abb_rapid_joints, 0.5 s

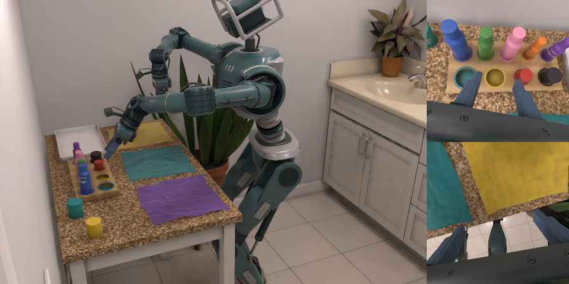R joints 110 50 -102 124 -78 86 -114, 365 -176 160, 0 0 -100, 11 -99 0, 110. L joints 104 41 -114 104 58 -58 75, 582 177 122, 62 -1 -79, -2 -100 0, 52. Torso joints 362. Base. Camera 478 1645 785, -17 -90 -40, -98 19 -1
T_ROB_R: MoveAbsJ [109.6,50.1,-101.9,123.7,-77.8,85.9,-114.5], vmax, fine, tool0;
T_ROB_R: g_MoveTo 110.0;
T_ROB_L: MoveAbsJ [103.8,40.9,-113.7,103.9,58.4,-58.0,74.9], vmax, fine, tool0;
T_ROB_L: g_MoveTo 51.7;
Set_torso [362.3];
Set_base [0.0,0.0,0.0];

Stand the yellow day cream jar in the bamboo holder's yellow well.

T_ROB_L: MoveAbsJ [105.3,51.7,-115.8,104.9,58.1,-58.0,72.9], vmax, fine, tool0;
T_ROB_L: g_MoveTo 56.2;
Set_base [-0.2,0.2,0.0];
